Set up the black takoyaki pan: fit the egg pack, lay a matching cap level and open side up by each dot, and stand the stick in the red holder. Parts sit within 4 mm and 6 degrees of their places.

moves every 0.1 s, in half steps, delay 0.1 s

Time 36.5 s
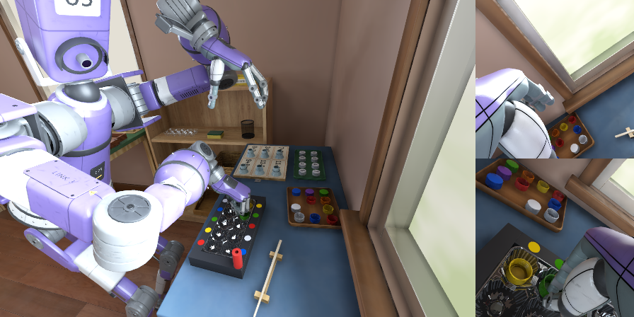C527 R494612379500600500594500467000t515540624i516553626m506544567r490541559e453559313 L497527373500600500404500526096t515512623i521394624m504394625r487393622e487516444

Rt499500500i500499500
Rt500499500i500501500
R500500500t500498500i499502500
R500498500t501498500i500502500
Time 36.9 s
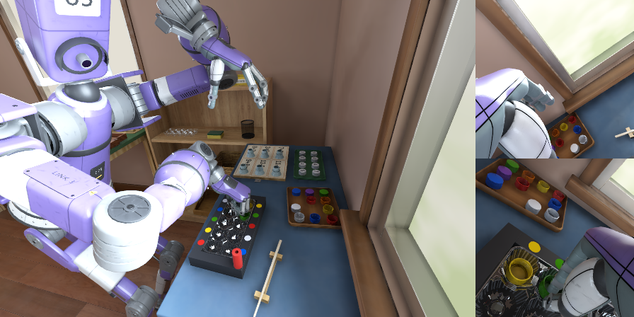C527 R494613379500600500594500467000t515539624i516555626m506544567r490541559e453559313 L497527373500600500404500526096t515512623i521394624m504394625r487393622e487516444

R500496500t500497500i499503500
R503490499t500495500i499505500m500500502r500499502
R505486499m500499504r500499504
R513482498m500498504r500499505
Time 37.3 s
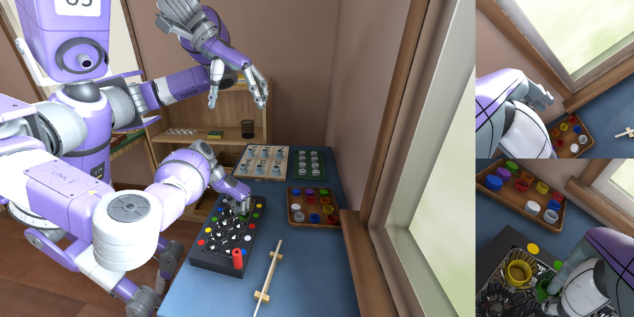C527 R494611379500600500594500467001t515535624i516558626m507544568r490541561e453558313 L497527373500600500404500526096t515512623i521394624m504394625r487393622e487516444

R517484498m500499504r500500504
R514494499
R507508500
R503514499m500501502r500500501
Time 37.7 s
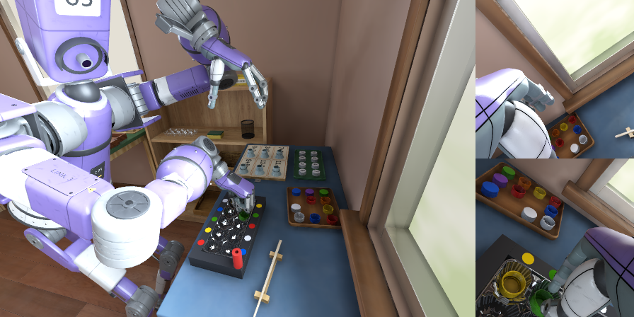C527 R497609378500600500594500467003t515534624i515560626m507542572r490540565e453557313 L497527373500600500404500526096t515512623i521394624m504394625r487393622e487516444

R502514501
R500508500
R500504500
hold
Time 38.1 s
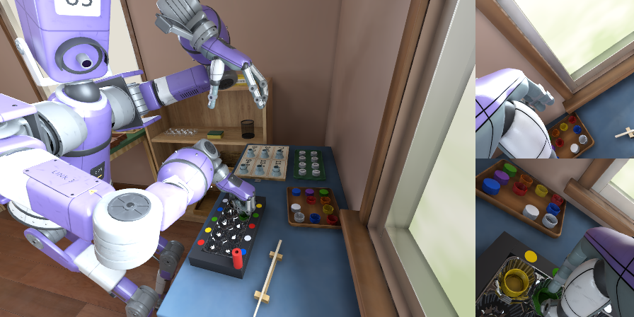C527 R497611378500600500594500467003t515534624i515560626m507543574r490540566e453558313 L497527373500600500404500526096t515512623i521394624m504394625r487393622e487516444

Ri500500499
R501500498502500501500
R506482497505502499500
R520466493512506495500e500482484
